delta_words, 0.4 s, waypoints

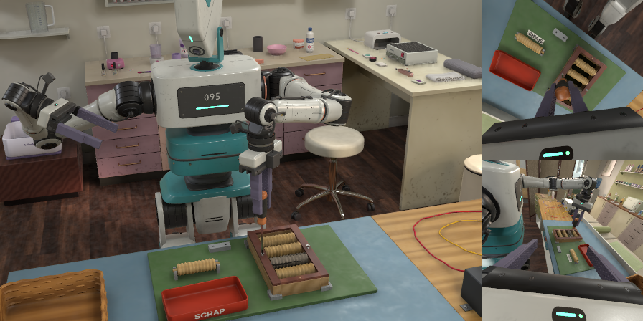R -385 575 1434, 91 40 -13, -11 -7 -99, 128. L 34 720 1279, 0 100 0, 57 0 82, 30. Base. Camera 927, -1 42 91, 100 3 0

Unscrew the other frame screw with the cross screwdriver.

R up 1 near 1 tipaway 0 L down 4 near 1 ccw 48 close 30 B500500500
